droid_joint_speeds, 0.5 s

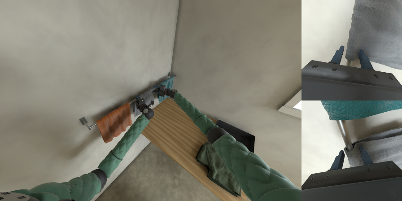R joints 54 11 -51 56 133 -38 2, 1042 113 1170, 35 94 0, 0 0 -100, 47. L joints 18 13 -27 107 -60 -72 -27, 841 240 1169, 79 61 0, 0 0 -100, 47. Torso joints 933. Base. Head 9 37. Camera 153 13 1706, 78 12 -61, 15 -99 0

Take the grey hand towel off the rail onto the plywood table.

[0.00, -0.01, 0.00, -0.01, 0.00, -0.01, 0.00, 0.66, 0.00, 0.00, 0.00, 0.00, 0.01, 0.00, 0.00, 0.63, 0.000, 0.000, 0.000, 0.000, 0.00, 0.00]
